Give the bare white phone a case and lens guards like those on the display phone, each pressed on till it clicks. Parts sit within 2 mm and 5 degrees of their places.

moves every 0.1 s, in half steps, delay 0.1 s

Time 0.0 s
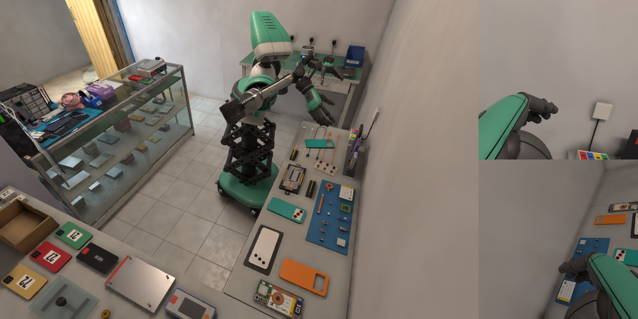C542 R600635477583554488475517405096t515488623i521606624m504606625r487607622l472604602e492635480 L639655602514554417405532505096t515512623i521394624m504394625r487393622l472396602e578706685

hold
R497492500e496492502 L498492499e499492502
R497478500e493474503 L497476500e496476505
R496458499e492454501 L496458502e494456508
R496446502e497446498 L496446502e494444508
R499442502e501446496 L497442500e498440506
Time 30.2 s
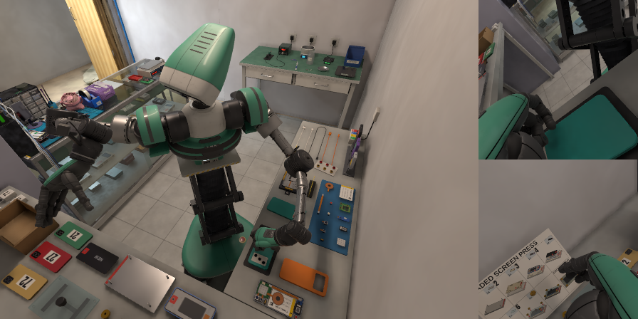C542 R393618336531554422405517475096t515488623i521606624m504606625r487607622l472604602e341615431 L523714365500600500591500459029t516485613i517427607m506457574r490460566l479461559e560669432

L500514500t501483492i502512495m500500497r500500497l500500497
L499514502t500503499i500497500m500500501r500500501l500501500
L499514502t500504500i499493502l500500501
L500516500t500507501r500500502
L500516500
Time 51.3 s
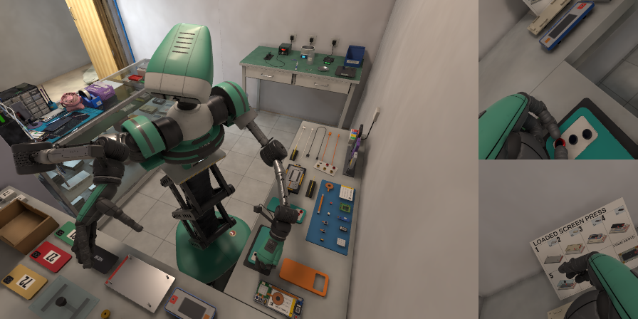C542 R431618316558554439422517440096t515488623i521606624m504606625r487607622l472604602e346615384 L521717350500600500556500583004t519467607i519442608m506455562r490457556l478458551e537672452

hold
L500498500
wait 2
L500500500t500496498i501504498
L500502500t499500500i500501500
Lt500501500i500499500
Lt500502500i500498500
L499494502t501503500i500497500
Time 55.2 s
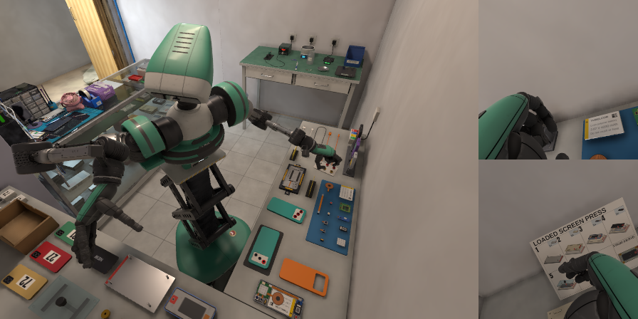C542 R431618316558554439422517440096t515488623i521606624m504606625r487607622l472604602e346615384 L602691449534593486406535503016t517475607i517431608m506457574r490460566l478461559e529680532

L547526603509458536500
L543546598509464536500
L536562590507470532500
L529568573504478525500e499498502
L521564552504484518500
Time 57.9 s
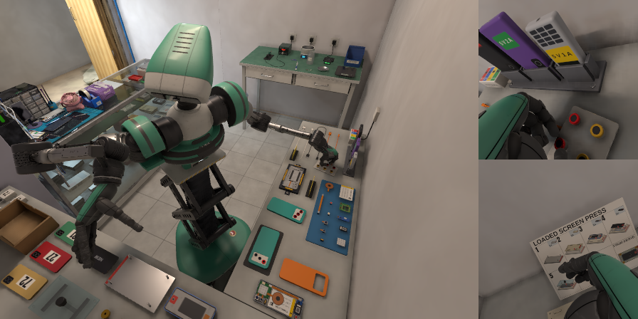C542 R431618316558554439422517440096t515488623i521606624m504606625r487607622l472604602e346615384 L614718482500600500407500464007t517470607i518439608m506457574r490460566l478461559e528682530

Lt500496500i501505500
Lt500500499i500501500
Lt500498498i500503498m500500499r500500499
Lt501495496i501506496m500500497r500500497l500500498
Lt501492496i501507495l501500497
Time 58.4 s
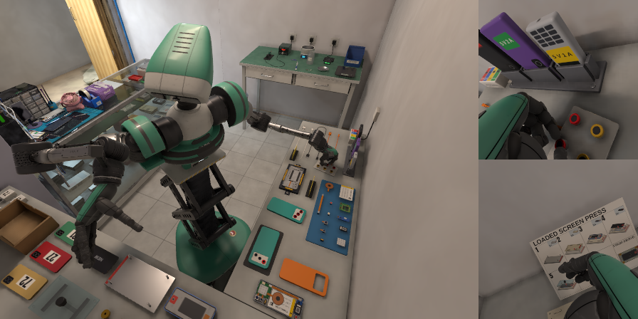C542 R431618316558554439422517440096t515488623i521606624m504606625r487607622l472604602e346615384 L614718482500600500407500464003t517468607i518443609m506457574r490460566l478461559e528682529

L499494502m500500497r500500497
L500488500i502508495m500500497r500500497l501499498
L500482500m500500497r500500497l500500498
L500478500t500495497i502507496m500500497r500500497l500500498
L500476500t500496498i501506497m500500497r500500497l500500498
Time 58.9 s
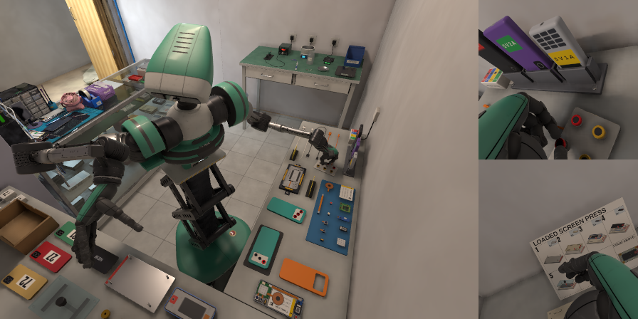C542 R431618316558554439422517440096t515488623i521606624m504606625r487607622l472604602e346615384 L614717482500600500407500464003t518467607i518442608m507457570r490460562l479460556e528682530

L500476500m500500497l500499498
L500484500i500506496m500500497r500499498l500499498
Lt500496497m500500497r500499498l500499498
hold
hold
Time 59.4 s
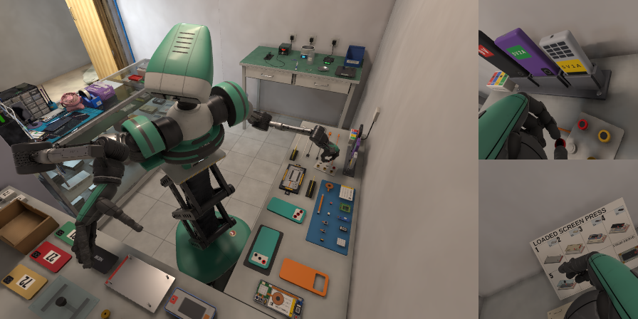C542 R431618316558554439422517440096t515488623i521606624m504606625r487607622l472604602e346615384 L614712482500600500407500464003t518467607i518442608m507457565r490459558l478459552e529681530

Lm500499499r499499499l500499499
L498494496
L487466471499508492500
L473438441497518480500e501492508
L463424424497526473500
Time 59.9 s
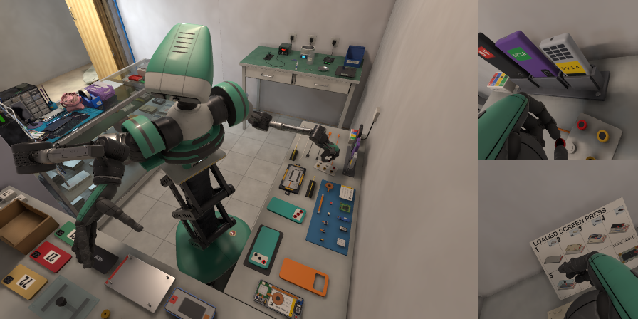C542 R431618316558554439422517440096t515488623i521606624m504606625r487607622l472604602e346615384 L614709479502600500406502465003t518467607i518442608m507456563r490458556l478458551e529681530

L461430418495528472500t499495497i501507496m500499500r500499500
L458446411493532468500t499494497i501508496
L455462406492538467500i502509495
L451478403494544471500t500494496e491500509
L451488401498546476500e504494505
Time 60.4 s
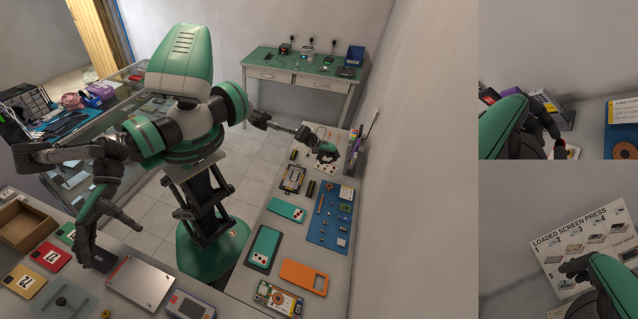C542 R431618316558554439422517440096t515488623i521606624m504606625r487607622l472604602e346615384 L606694460525597493404524487004t518467607i518442608m507455563r490457556l478458551e528681531

L449496399502550484500e516490499
L449500399505554489500e523488492
L449502404507554493500e528486488
L448500408507554493500
L447500413507554493500
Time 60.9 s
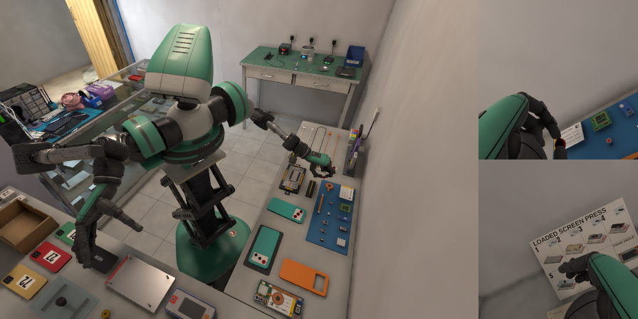C542 R431618316558554439422517440096t515488623i521606624m504606625r487607622l472604602e346615384 L594692434535592481412539528004t518467607i519442608m507455563r490457556l478458551e532678530

L448500415509556491500
L445500419509556491500
L444500420509554491500
L442502424509554491500
L439502424509554491500
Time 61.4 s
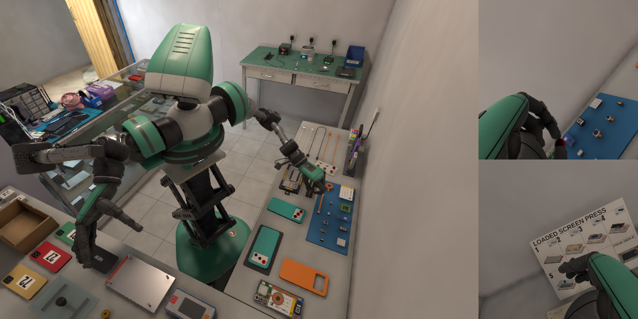C542 R431618316558554439422517440096t515488623i521606624m504606625r487607622l472604602e346615384 L578692409530591473442541571004t518467607i519442608m507455563r490457556l478458551e540676524

L438500426507554490500
L433498425507554490500
L431500425507554490500
L426500425506554492500
L422500424506554492500
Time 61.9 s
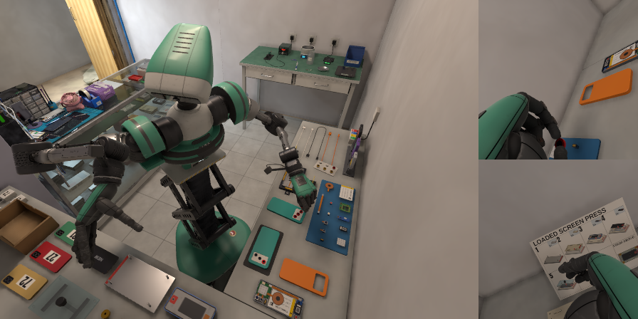C542 R431618316558554439422517440096t515488623i521606624m504606625r487607622l472604602e346615384 L561692390524591467485537592004t518467607i519442608m507455563r490457556l478458551e547675511

L419500424510554493500
L419500424518552498500
L418502426525548503500
L418512426531542508500
L418524429536538509500
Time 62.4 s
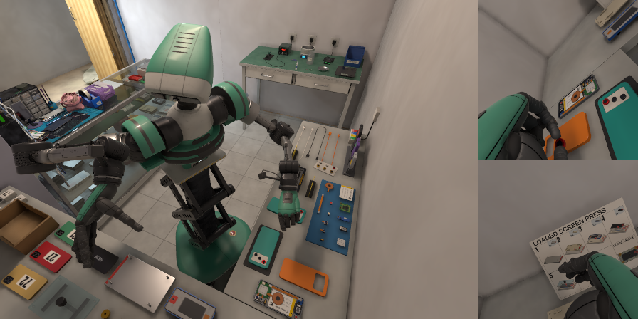C542 R431618316558554439422517440096t515488623i521606624m504606625r487607622l472604602e346615384 L540693370513595470528525593004t518467607i519442608m507455563r490457556l478458551e551673488

L422542434534534507500
L427556440530528507500
L442564454523520506500
L459560468516514504500
L480538483509508501500
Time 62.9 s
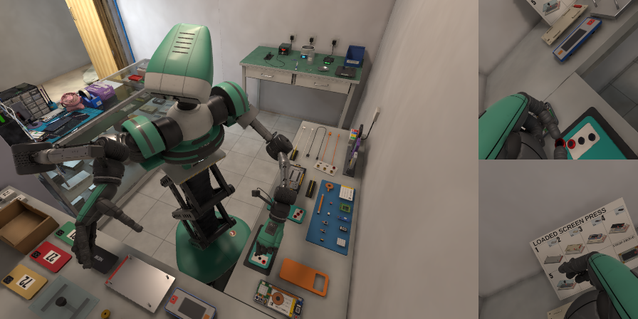C542 R431618316558554439422517440096t515488623i521606624m504606625r487607622l472604602e346615384 L522703356502600495551504586004t518467607i519442608m507455563r490457556l478458551e543670459

L492514494
hold
hold
L503516502
L505530504
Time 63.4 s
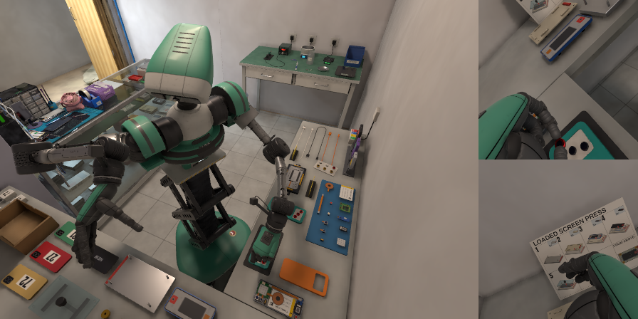C542 R431618316558554439422517440096t515488623i521606624m504606625r487607622l472604602e346615384 L518709353501600500556499583004t518467607i519442608m507455563r490457556l478458551e540670455

L503534502
L502522501
hold
hold
L500500500
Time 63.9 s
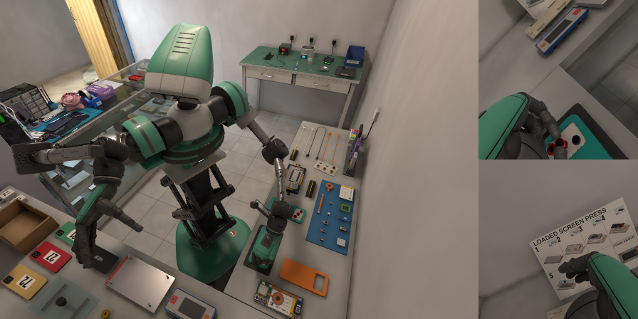C542 R431618316558554439422517440096t515488623i521606624m504606625r487607622l472604602e346615384 L519716354501600500556499583004t518467607i519442608m507455563r490457556l478458551e539672456

hold
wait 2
L497504500
L497508500
L497508500
L500506500
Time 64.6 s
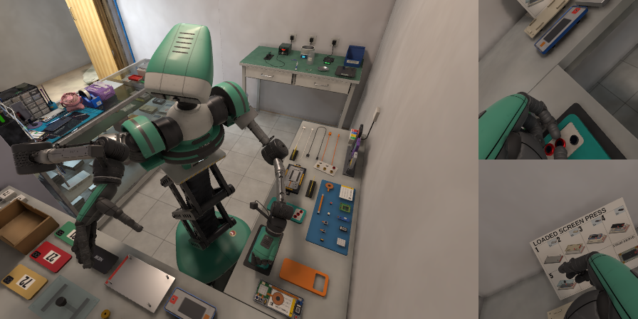C542 R431618316558554439422517440096t515488623i521606624m504606625r487607622l472604602e346615384 L518717354501600500555500583004t518467607i519442608m507455563r490457556l478458551e538673456

hold
hold
hold
L500506500
L500514500
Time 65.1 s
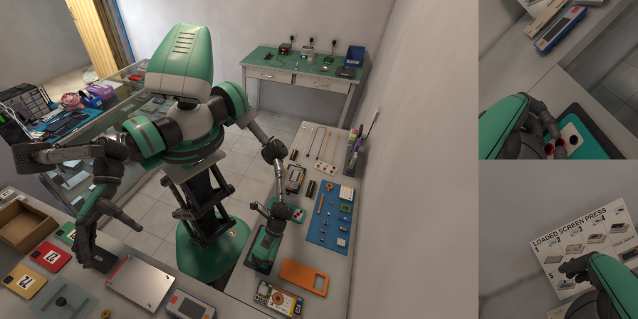C542 R431618316558554439422517440096t515488623i521606624m504606625r487607622l472604602e346615384 L518717354501600500555500583004t518467607i519442608m507455563r490457556l478458551e538673456

L500520500
L500526503
L502524501502500501500
Li501509496
hold
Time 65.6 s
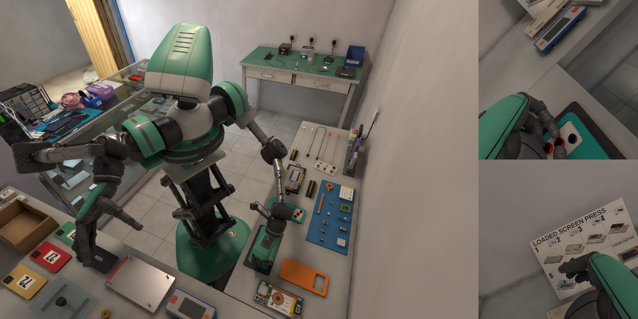C542 R430617316558554439422517440096t515488623i521606624m504606625r487607622l472604602e346615384 L518718354500600499556501583004t518467605i519441607m507455563r490457556l478458551e538673456

hold
L500516500
L500510500
L500504500
L500498500
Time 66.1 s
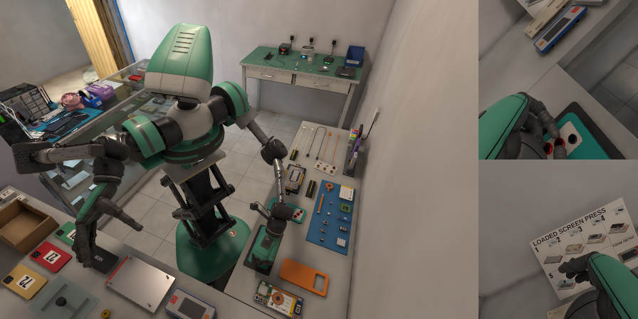C542 R431618316558554439422517440096t515488623i521606624m504606625r487607622l472604602e346615384 L518718354500600500556500583004t518467606i518441607m507455563r490457556l478458551e538673456

L500496500
L500494500
L500492500t500496497i501506497
Lt500498498i501504498
Lm500501501r500500501l501501501
